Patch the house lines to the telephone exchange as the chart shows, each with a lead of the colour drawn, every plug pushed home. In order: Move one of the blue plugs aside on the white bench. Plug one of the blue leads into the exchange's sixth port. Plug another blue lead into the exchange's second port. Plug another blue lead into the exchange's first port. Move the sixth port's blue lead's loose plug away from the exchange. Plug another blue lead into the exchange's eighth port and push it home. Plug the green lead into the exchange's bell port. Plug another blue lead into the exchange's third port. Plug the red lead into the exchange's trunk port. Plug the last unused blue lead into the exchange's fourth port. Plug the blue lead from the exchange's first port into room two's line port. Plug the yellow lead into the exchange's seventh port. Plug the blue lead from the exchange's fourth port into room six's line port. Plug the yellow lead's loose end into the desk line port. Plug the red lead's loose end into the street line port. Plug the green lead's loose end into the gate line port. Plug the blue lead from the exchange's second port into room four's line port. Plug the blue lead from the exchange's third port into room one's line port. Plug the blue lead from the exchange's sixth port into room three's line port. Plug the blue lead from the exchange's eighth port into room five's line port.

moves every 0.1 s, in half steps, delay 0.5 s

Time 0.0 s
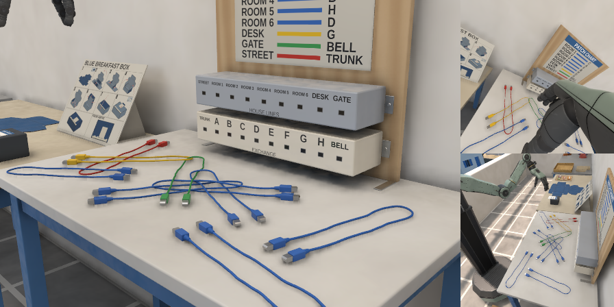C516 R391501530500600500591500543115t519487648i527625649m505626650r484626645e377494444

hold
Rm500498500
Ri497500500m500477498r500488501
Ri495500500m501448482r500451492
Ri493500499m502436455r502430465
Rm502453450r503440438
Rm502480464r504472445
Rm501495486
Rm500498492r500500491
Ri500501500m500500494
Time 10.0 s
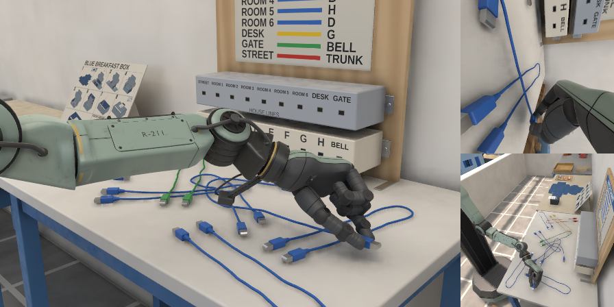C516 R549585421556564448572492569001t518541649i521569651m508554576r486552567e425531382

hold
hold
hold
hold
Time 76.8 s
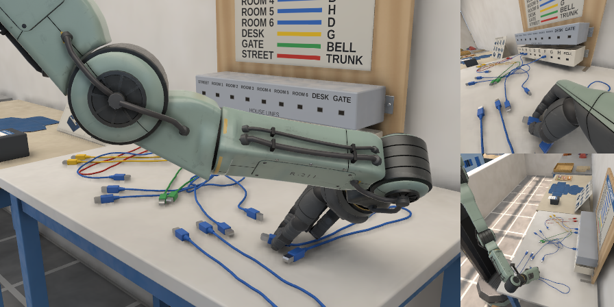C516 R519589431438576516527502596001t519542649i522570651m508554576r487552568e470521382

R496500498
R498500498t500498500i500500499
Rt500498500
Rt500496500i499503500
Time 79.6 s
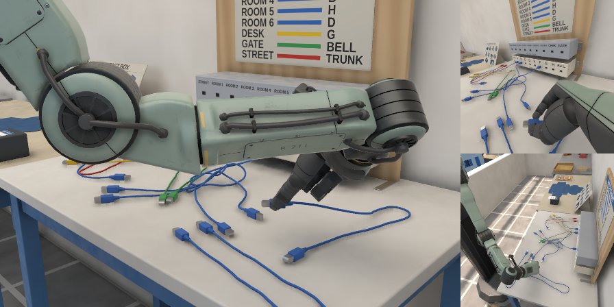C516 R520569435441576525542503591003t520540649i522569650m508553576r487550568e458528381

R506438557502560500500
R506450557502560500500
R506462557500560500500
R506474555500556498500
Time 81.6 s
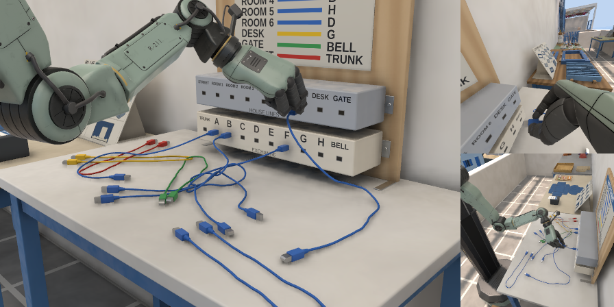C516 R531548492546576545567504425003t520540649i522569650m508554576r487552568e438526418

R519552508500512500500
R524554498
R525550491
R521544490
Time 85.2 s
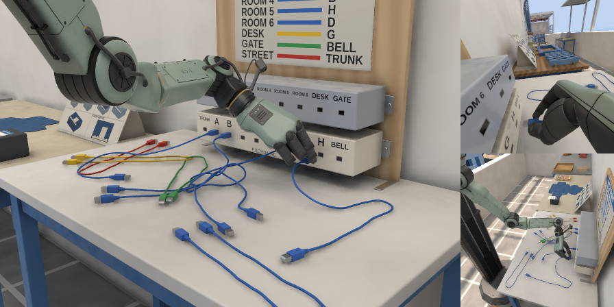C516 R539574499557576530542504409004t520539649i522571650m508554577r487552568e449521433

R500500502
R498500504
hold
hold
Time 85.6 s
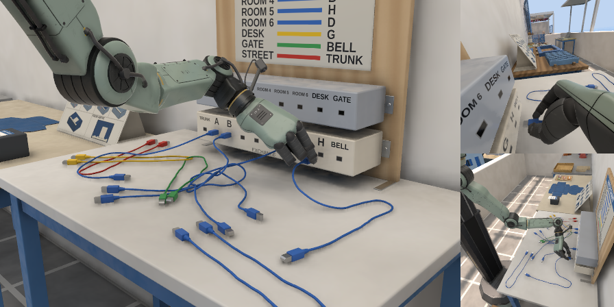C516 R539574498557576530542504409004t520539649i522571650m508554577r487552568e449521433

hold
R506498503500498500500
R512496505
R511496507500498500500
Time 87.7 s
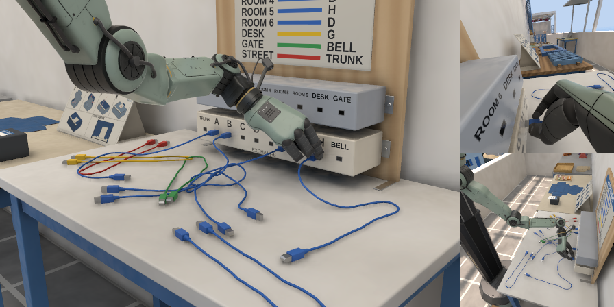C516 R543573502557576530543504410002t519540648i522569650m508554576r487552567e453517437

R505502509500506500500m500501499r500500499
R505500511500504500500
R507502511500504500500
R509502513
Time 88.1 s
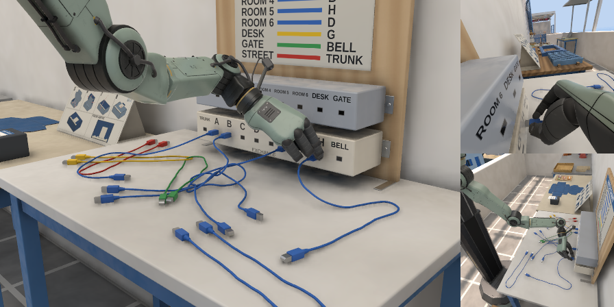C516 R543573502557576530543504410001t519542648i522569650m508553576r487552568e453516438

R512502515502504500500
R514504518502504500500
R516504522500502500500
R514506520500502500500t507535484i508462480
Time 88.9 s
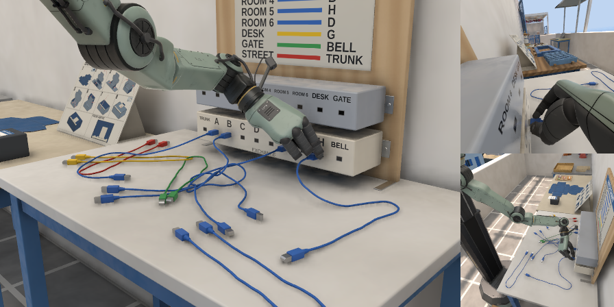C516 R544573504559576526536503407000t517544647i521570650m508554576r487552567e456508445

R506504501500498500500
hold
hold
R495502493
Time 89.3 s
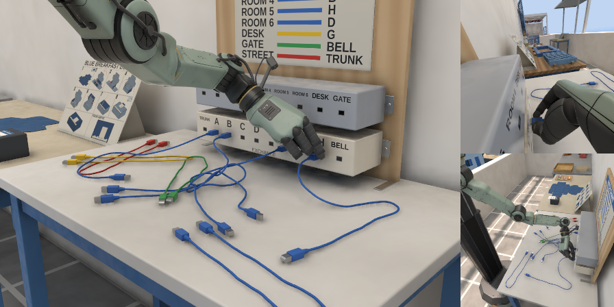C516 R545573505559576527538504408000t515546646i521572650m508554576r487552567e456511443

R486502484500498500500
R488502485
hold
R504498502t508532486i507464483
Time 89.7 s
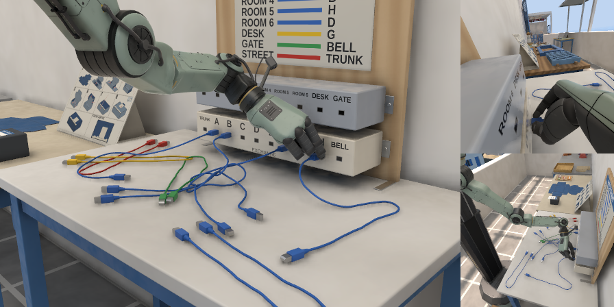C516 R545573504558576528540504408000t515546646i521572650m508554576r487552567e455512443

R507502509t506525490i505471487m500500499r499501499
R509502513500502500500t506518494i504478492m500501498r499501498
R511500513t506516495i503479493m500500499r500500499
R514500516500502500500t506520493i503475490
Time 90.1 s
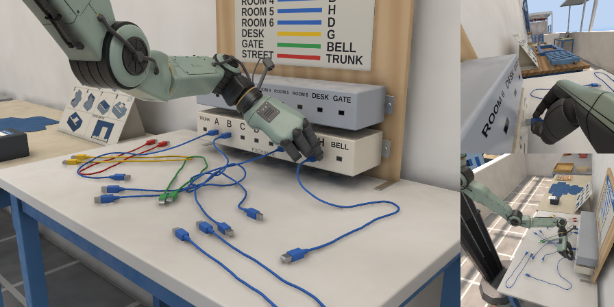C516 R543574502558576529540504409000t516545647i522571650m508554576r487552567e453516439

R516502518t507523491i504471488m500499501r500500501
R518504520500502500500t509526489i505467485r500500501
R514506518t511529487i506464482m500500501
R507506513500502500500t512532485i507461480
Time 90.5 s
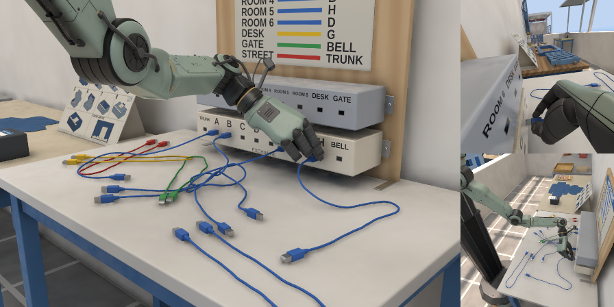C516 R543574503558577528539504408000t515545647i523571651m508555574r486553566e454513441

R505508511i507460479
R506508505500494500500
R504504496502490500500t513530486
R503504494502492500500
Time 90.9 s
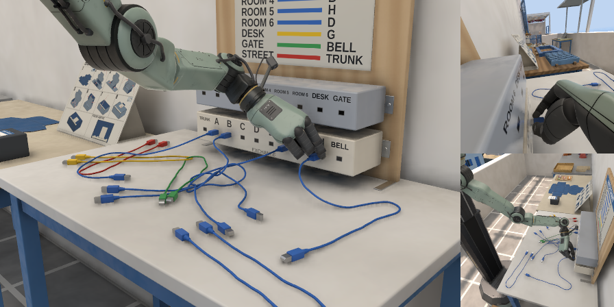C516 R545573505559576527538503407000t512546646i522572651m508554575r486552567e457508445

hold
hold
R502502500t510525490i505470487
R500502500t503509498i501489497
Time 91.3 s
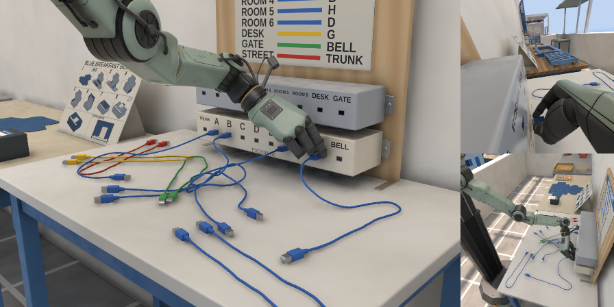C516 R546573505559576526538503407000t512547645i522572651m508554575r486552567e457507446

Rt500499500i501500500
Ri500501500
R500502500t501499500
R500500500i500500499
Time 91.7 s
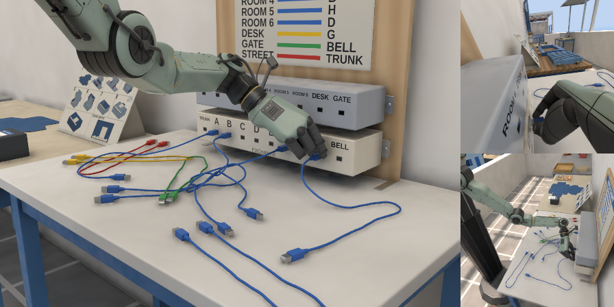C516 R546573505558576529541504409000t512546646i522571651m508554575r486552567e456512442

Rt501498500i500502500
Rt503492500i499506499m500498503r500498504
R498500496500496500500t506489501i498507499m500499505r500498506
R497500494500492500500t507490502i499504499m500499509r500499506
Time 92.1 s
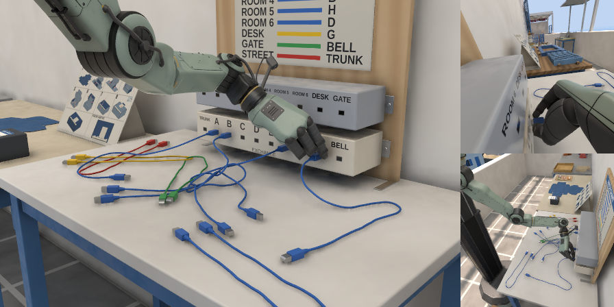C516 R546573505558576529541504409000t512544646i522573651m508554575r486552567e455512442

R495502493500492500500t508491503m500500508r500499507
R496500496500492500500t507493503m500500504r500499506
R496500496500492500500t506494502i500499500m500500503r500498505
R496502496500492498500m500500503r500499503
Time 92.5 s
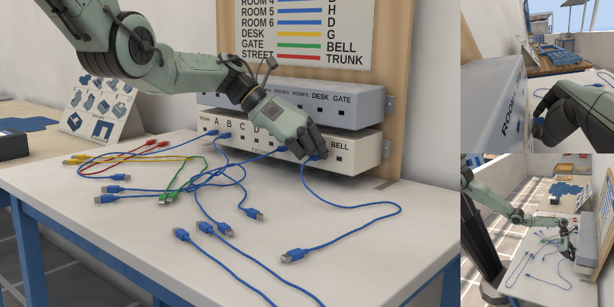C516 R545573504557576530542504409007t514539646i521578650m508553578r486550570e455513441

R496502496500492498500
R497502494498492500500t502498501m499500503
R497502494498492500500t499502500
R495504493500492500500t497504499
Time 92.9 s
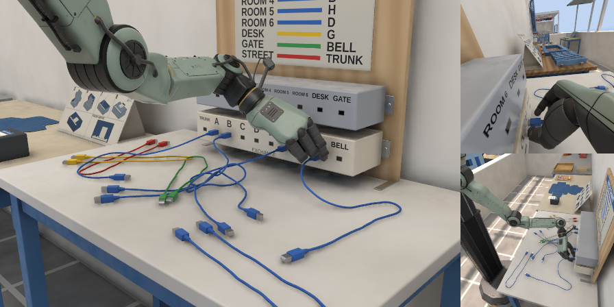C516 R544573503555577533547504412015t519533649i521580650m508552585r486549577e453517437

R495502491500492500500t497504499
R495500491500492498500
R495502493500492498500t499501500
R497502494500492500500
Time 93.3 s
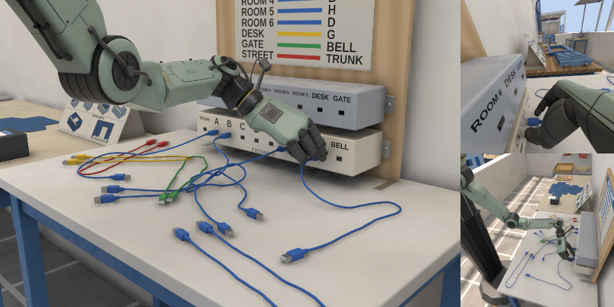C516 R543574502553577536553502415017t523529650i521579650m508552589r486548579e450521432

R497502494500492500500
R497502494500492500500
R495502493498492500500
R497500494500492498500
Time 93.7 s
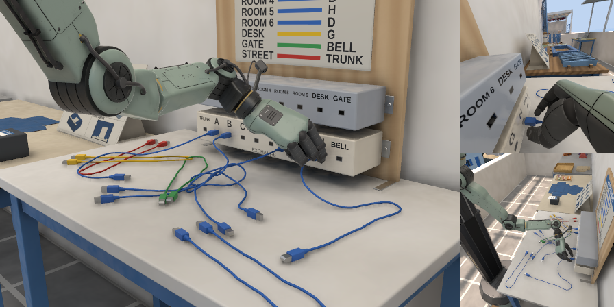C516 R542574501552576539558502418014t520533649i521579650m508552589r486548579e449524429

hold
R498502500
hold
R500500500
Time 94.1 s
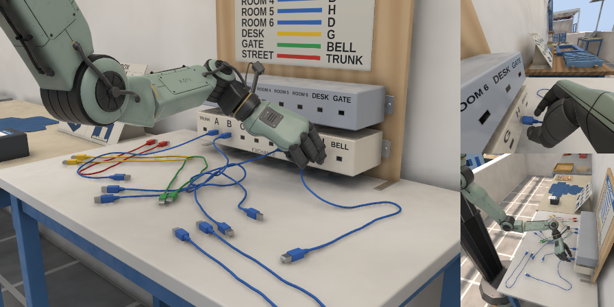C516 R541575499549577542563502423013t520533649i521579650m508552589r486548579e447527424

hold
R500502500500500502500
R498504500
hold
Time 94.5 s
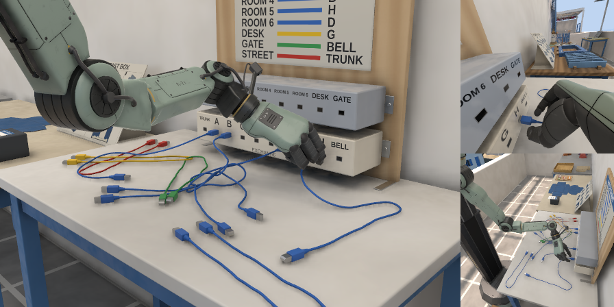C516 R541575499548576543565502424013t520533649i521579650m508552589r486548579e446528422

R500502500498502500500
hold
R500500502500500500500
Rt500502500
Rt500505500i500497501
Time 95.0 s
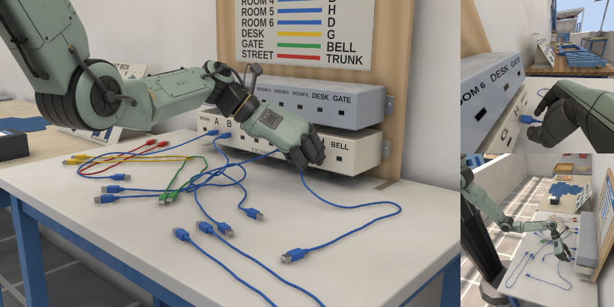C516 R541575499548577543565502424013t520533649i521579650m508552589r486548579e446528422

hold
Rt499505500i500495500
Rt499504500i500493500
Rt500504500i501493500
Rt500505500i501494500
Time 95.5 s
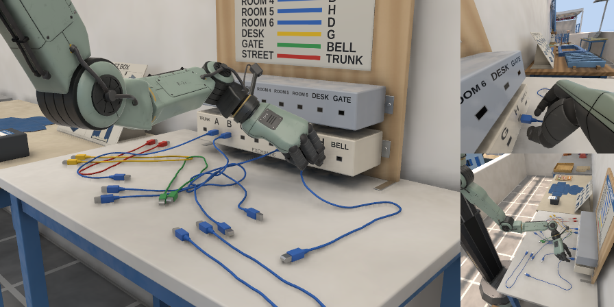C516 R541575499548577542564501424013t520534649i521579650m508552589r486548579e446527423

Rt500505500i501493500
Rt500505500i501494500
Rt500505500i500498500
R500500500t501512496i502487495m500500499r500500499
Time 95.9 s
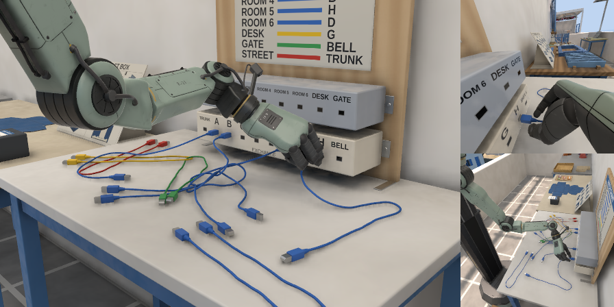C516 R541575499548577542564501424004t519540649i521573651m508552589r486548579e446527423

Rt503524490i505474488m501500496r500500496
Rt504535483i507462481
Rt503529488i506470487m500500496r500500496
Rt502521492i504477491m500500496r500500497
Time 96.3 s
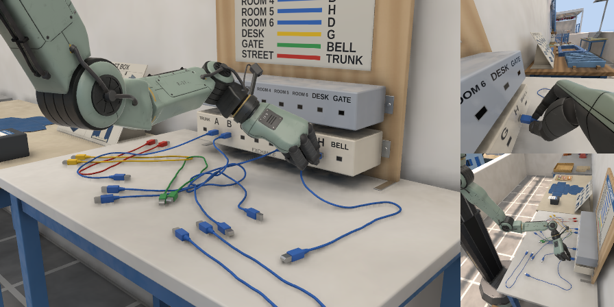C516 R541575499548577542564501424000t519544649i522568651m507552589r486548579e446527423

Rm500500496r500500497
Rt502519493i503479492m500500496r500501497
Rt502524490i501473488m500500496r500501497
R501498506500500500500t502528488i502469485m500500496r500501497
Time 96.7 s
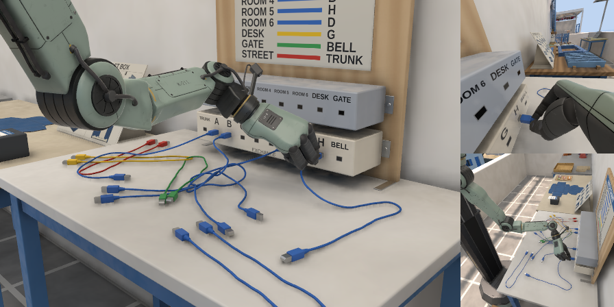C516 R541576499548577542564501424000t519547648i522566650m508552586r486548576e446527423

R499500506500502500500t504532486i505466483m500500497r500501497
R498500504500504500500t505535483i507463480m500501497
R498500504500504500500t506539481i508460478r500501498
R498500504500504500500m500501499r500502499
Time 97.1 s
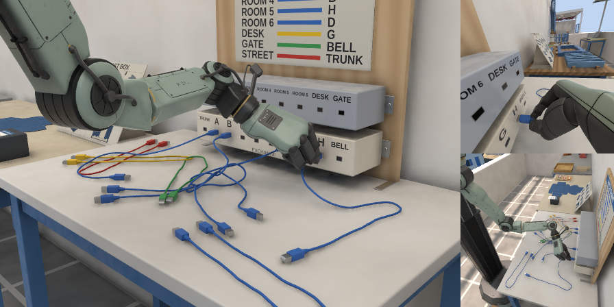C516 R541576498548577542564502423000t521546649i526566651m508552581r486549572e446527423

R497498506500504500500t505534483
R497496506500506500500
hold
R499494506500504498500
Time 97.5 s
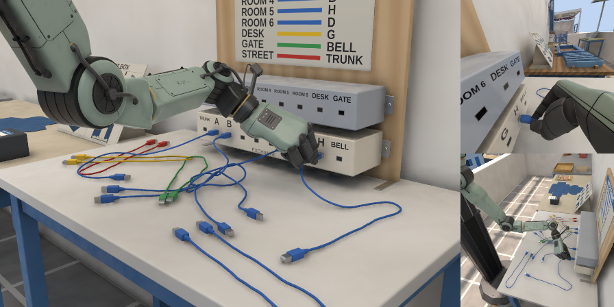C516 R540575499549577541562502422000t519547648i522565651m508553577r486550569e446527424

R499494506500504498500
R503494508502504500500i507464479
R505494513
R509494515
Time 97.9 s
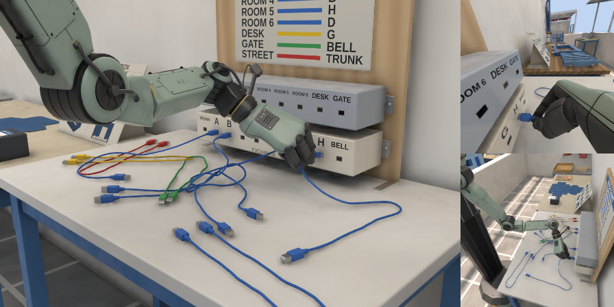C516 R540576499550577539560502420000t515554646i523561649m508554576r486552568e447526426

R514494518500500498500
R518494522
R520494524
R520492524t511531484
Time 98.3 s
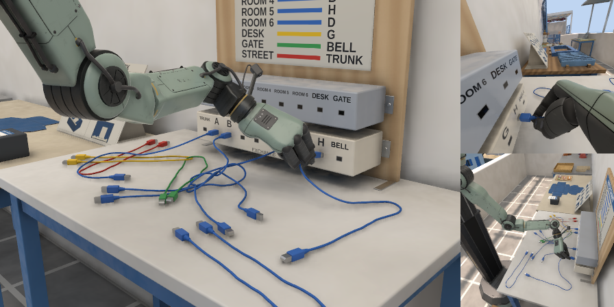C516 R540576499552577537556502418000t514554646i523561650m508554576r486552568e447524428

hold
R516492516502488498500
R516490506502478498500
R514490503502482498500
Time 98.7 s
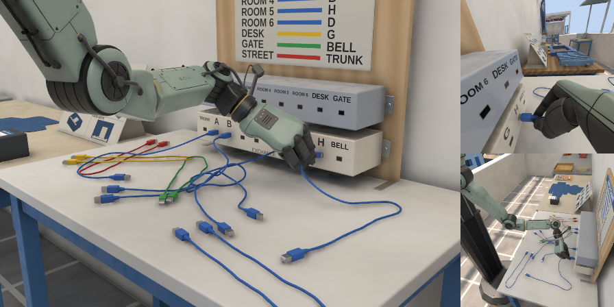C516 R540576500552577536556501417000t513554646i523561650m508554576r486552568e448523429

hold
R506500503
R502500500500498500500
R500498500
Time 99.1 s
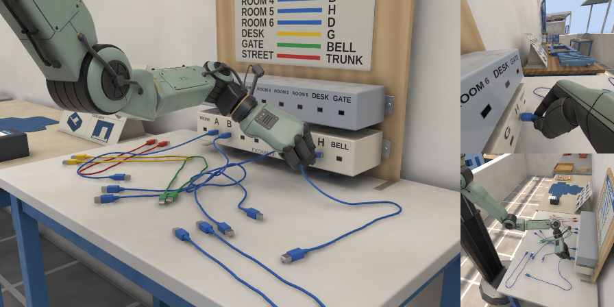C516 R540576500551577538558501418000t513554646i523561650m508554576r486552568e448524428

hold
hold
hold
hold
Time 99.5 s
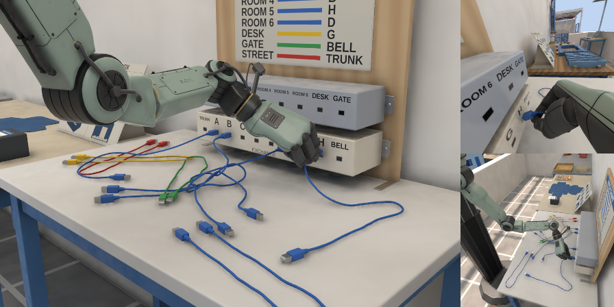C516 R542575501548577542564502423000t513554646i523561649m508554576r486552568e447526425

hold
hold
hold
hold
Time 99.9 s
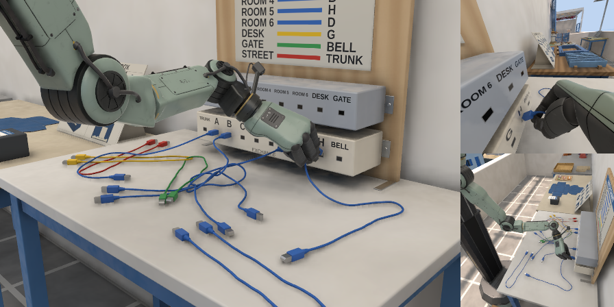C516 R542575501548577543564502424000t513554646i523560649m508554576r486552568e447526425

hold
hold
hold
hold
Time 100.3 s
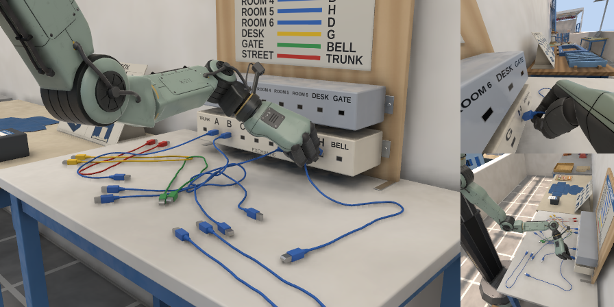C516 R542575500548577542565502424000t513554646i523560649m508554576r486552568e447526425

hold
hold
hold
hold
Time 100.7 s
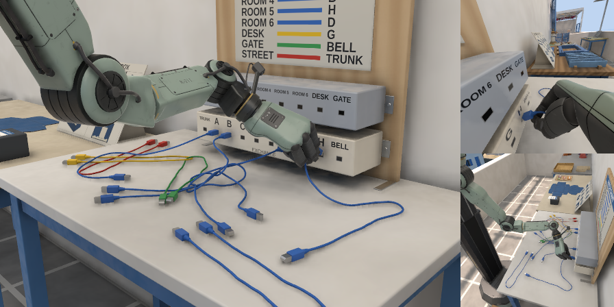C516 R542575500548577543564502424000t513554646i523560649m508554576r486552568e447526424

hold
hold
hold
hold
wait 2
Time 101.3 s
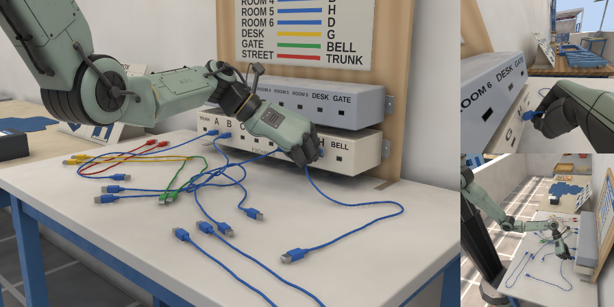C516 R542575500548577542564502424000t513554646i523560649m508554576r486552568e447526424

hold
hold
hold
hold
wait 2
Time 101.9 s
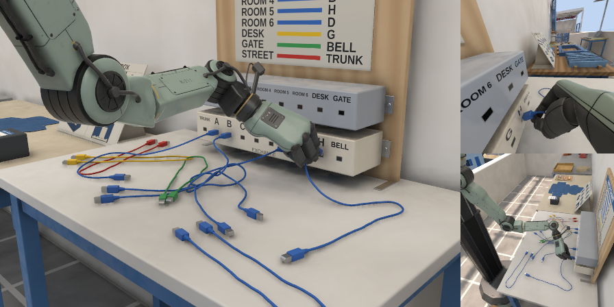C516 R542575500548577542564502424000t513554646i523560649m508554576r486552568e447526424

hold
hold
hold
hold
hold
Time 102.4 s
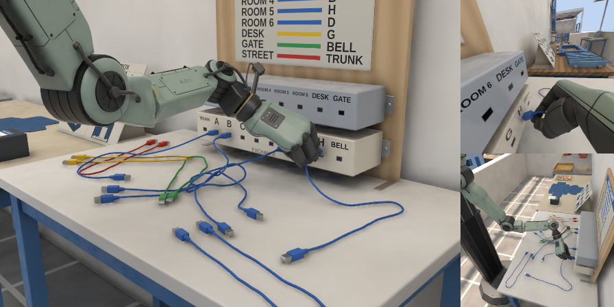C516 R542575500548577542564502424000t513554646i523560649m508554576r486552568e447526424

hold
hold
hold
hold
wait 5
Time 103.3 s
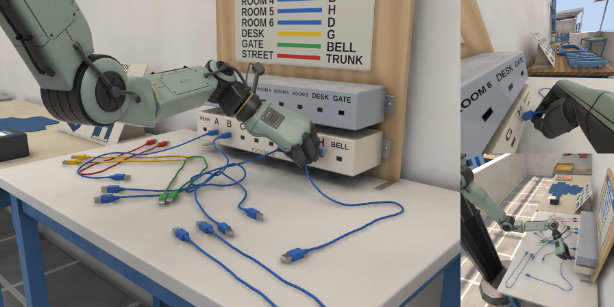C516 R542575500548577542564502424000t513554646i523560649m508554576r486552568e447526424

hold
hold
hold
hold
hold
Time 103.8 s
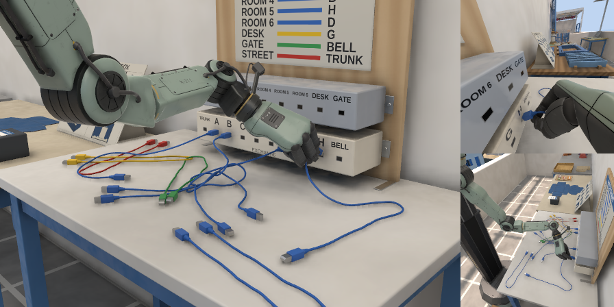C516 R542575500548577542564502424000t513554646i523560649m508554576r486552568e447526424

hold
hold
hold
hold
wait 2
